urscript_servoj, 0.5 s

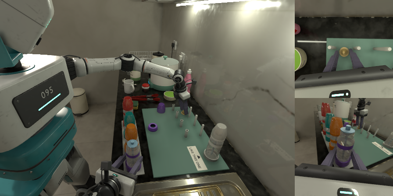R joints 56 49 -90 115 -77 11 -47, 403 36 57, 21 91 -36, 98 -22 0, 54. L joints 87 43 -100 50 -93 65 34, 654 458 31, 27 12 -95, 41 -91 0, 43. Torso joints 384. Base. Camera 498 -359 589, -9 86 -51, 99 12 3
servoj([0.9826, 0.8618, -1.5658, 2.0035, -1.3376, 0.1932, -0.8162]) # right
rq_move(148) # right
servoj([1.5182, 0.7516, -1.7509, 0.8681, -1.6287, 1.1262, 0.5849]) # left
rq_move(169) # left
set_torso([0.384])
set_base([0.000, 0.000, 0.0000])

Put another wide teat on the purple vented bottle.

servoj([0.9866, 0.8600, -1.5703, 2.0016, -1.3420, 0.1930, -0.8108]) # right
rq_move(167) # right
servoj([1.5119, 0.7456, -1.7500, 0.8574, -1.6278, 1.1214, 0.5813]) # left
rq_move(217) # left
set_base([0.000, 0.000, -0.0001])
